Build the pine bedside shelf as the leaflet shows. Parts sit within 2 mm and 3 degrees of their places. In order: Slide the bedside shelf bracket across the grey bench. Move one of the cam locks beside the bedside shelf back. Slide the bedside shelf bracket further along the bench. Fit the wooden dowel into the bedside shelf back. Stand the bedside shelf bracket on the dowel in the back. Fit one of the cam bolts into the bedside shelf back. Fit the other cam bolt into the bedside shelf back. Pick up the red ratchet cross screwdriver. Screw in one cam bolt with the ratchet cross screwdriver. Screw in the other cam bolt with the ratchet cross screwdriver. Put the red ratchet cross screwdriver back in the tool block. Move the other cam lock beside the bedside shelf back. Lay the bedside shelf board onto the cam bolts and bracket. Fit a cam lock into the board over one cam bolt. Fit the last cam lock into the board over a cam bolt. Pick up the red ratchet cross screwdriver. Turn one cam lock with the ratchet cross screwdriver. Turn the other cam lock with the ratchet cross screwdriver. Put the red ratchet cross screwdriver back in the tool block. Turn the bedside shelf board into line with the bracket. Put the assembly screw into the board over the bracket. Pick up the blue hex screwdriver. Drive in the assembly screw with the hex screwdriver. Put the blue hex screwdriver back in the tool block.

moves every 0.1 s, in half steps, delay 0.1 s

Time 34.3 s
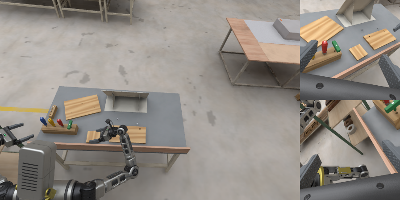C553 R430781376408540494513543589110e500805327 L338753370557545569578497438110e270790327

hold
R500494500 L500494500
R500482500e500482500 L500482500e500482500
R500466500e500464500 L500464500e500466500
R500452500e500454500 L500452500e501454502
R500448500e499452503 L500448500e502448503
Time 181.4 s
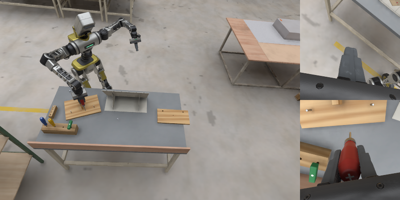C553 R387803462500600500587500549027e330727501 L495784625525582449410500456000e445757714

R549500510500490500500 L499500503 B500500479
R547500508500492500500 L499500503 B500500480
R546498509500492500500 L500500504500498500500 B500500481
R543498509499492498500 L500500504 B500500482
R539500506499492498500 L500500507 B500500484
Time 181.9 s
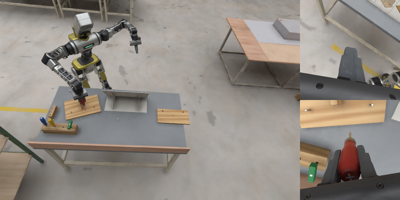C553 R387803462500600500587500549027e332728503 L495784615522582447407500462000e452757708

R535500507500494500500 L500500507 B500500486
R533500508500494500500e522514493 L501500509500498500500 B500500489
R530498507500494500500e516518492 L501500509 B500500491
R524500504500496500500e515516493 L499500510500498500500 B500500494
R521500503500496500500 L500500512500498500500 B500500496
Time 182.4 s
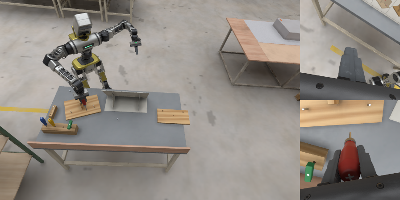C553 R390803463500600500586500551027e333730504 L495784611520582446406500465000e455757704

R517498504 L502500511500496500500
R511498503500498500500 L501500509
R508500502 L500500507
R506500501 L500500504
hold
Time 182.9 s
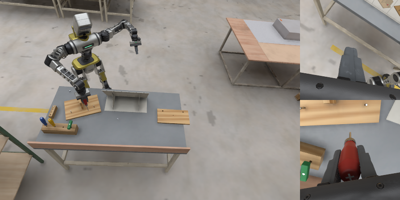C553 R392803463500600500585500552027e335731504 L495784613521582447407500464000e453757705

R502498499 L501500502
hold
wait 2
R494500501500488500500
R487500501500476500500
R478498502500462500500
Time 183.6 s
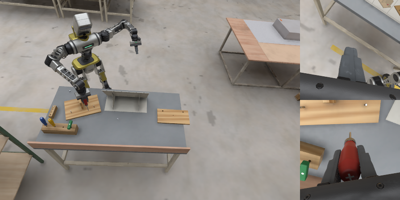C553 R392803463500600500584500555027e335731504 L495784613521582447407500464000e453757705

R472498504500450500500
R465500505500440500500
R463500504500436500500
R462500503501434502500
R460500504501434502500
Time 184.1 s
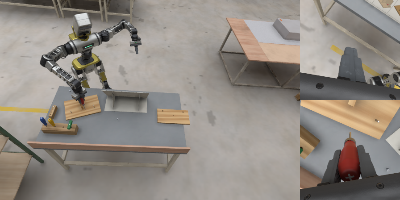C553 R384803464500600500549500587027e325732503 L495784613521582447407500464000e453757705

R461500505500432500500
R463500504500432500500
R463502504500432500500
R463504504501432502500
R462506503501434502500
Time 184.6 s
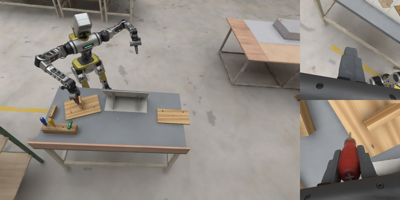C553 R374803465500600500488500599027e314734503 L495784613521582447407500464000e453757705

R462508503500434500500e464506506
R461510505500432500500e465504508
R461510505500432500500e465508508
R463512504500432500500e465512508
R463512504500432500500
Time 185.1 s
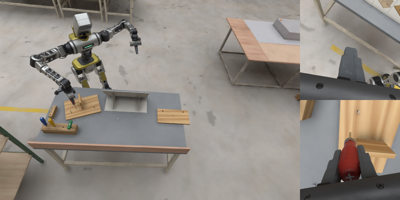C553 R364806466500600500432500573027e304736505 L495784613521582447407500464000e453757705

R463512504501432502500
R462512503501434502500
R464512503500440500500
R470510505500446500500
R479506504500458500500
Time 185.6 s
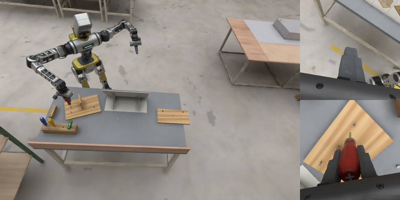C553 R354809467500600500402500521027e295741507 L495784613521582447407500464000e453757705

R484504501500472500500
R491502501500486500500
R498500501500494500500
hold
R500500500
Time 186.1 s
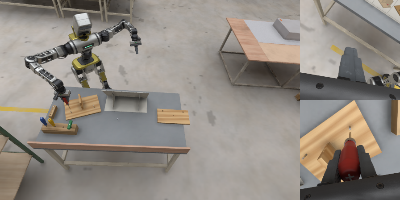C553 R350810468500600500400500497027e291743508 L495784613521582447407500464000e453757705

R500500500500498500500
R499500498500488500500
R501502497500476500500
R501502497500462500500
R500504496500450500500
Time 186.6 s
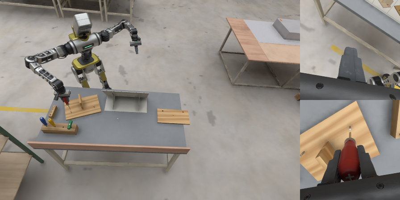C553 R350811467500600500401500488027e292743508 L495784613521582447407500464000e453757705

R500504496500442500500
R500504496500440500500
R500502496499450498500
R500502496499462498500
R501506497500476500500
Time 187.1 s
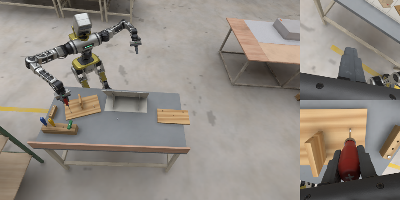C553 R350812466501600500419500442027e292743508 L495784613521582447407500464000e453757705

R500510500500488500500
R500512500
R500512500
R500512500500500500500
hold
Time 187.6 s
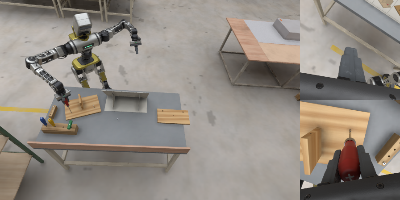C553 R350814466501600499426500433027e292744507 L495784613521582447407500464000e453757705

hold
hold
R498508501500550500500
R497508499500598500500
R497508499500618500500
R497510499500620500500
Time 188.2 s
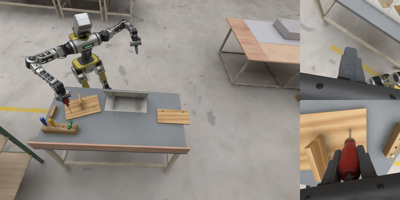C553 R350814466500600499408500461027e293743507 L495784613521582447407500464000e453757705

R498510501500620500500
R498510501500620500500
R498510501500622500500
R497510499500622500500
R497510499500620500500
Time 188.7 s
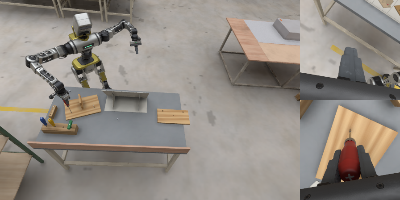C553 R350814466499600499423500564027e294740507 L495784613521582447407500464000e453757705

R498512501500620500500
R498512501500622500500
R498512501500622500500
R498512501500622500500
R498512501500622500500
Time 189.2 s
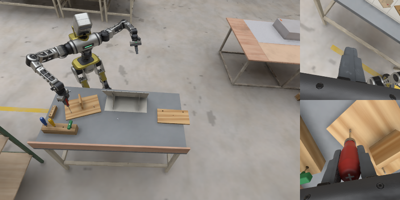C553 R350814466499600500522500598027e296737507 L495784613521582447407500464000e453757705

R500512500500620500500
R500514500499620498500
R500514500499622498500
R497514499501622497500
R499514498501622497500
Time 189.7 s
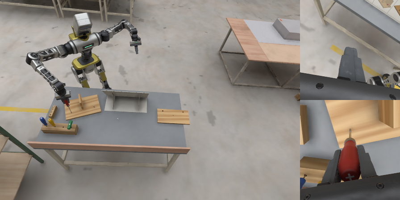C553 R350814466499600501597501525027e298734508 L495784613521582447407500464000e453757705

R500514500500622500500e503496501
R500514500500622500500e504496500
R499514498499620498500e508488502
R499516498499620498500
R499516498499622498500
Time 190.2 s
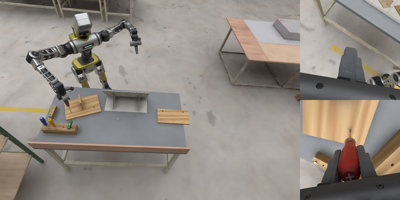C553 R350814466500600501567501425027e300730508 L495784613521582447407500464000e453757705

R499516498499622498500e521476503
R499516498499614498500e526472505
R499516498499574498500
hold
hold
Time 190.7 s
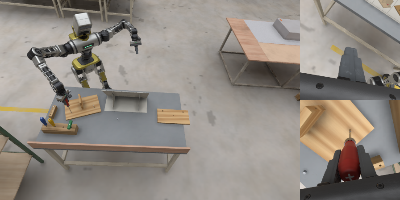C553 R350814466500600500478500403027e305724510 L495784613521582447407500464000e453757705

hold
hold
R500516500499454498500
R500516500501406497500
R497516499502386499500
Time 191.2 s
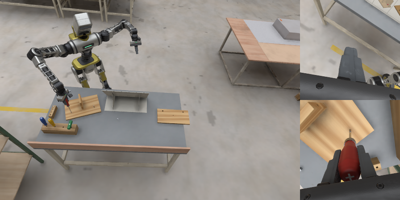C553 R350814466500600500499500400027e305725510 L495784613521582447407500464000e453757705

R497516499502382499500
R498516501501382497500
R498516501501382497500
R498516501502382499500
R497516499502382499500
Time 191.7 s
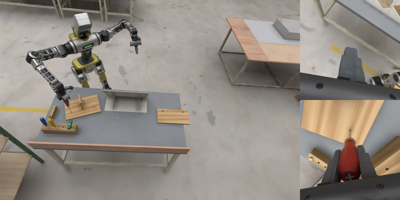C553 R350814466500600501588501452027e299731508 L495784613521582447407500464000e453757705

R497514499502382499500
R497514499501382497500
R497514499501382497500
R497514499500380500500
R499514498500380500500
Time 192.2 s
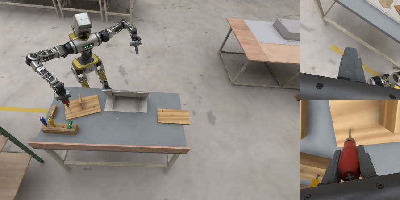C553 R350814466499600501583500556027e297736507 L495784613521582447407500464000e453757705

R499514498502382499500
R499514498502382499500
R497514499501382497500
R497514499499382498500
R499514498500382500500
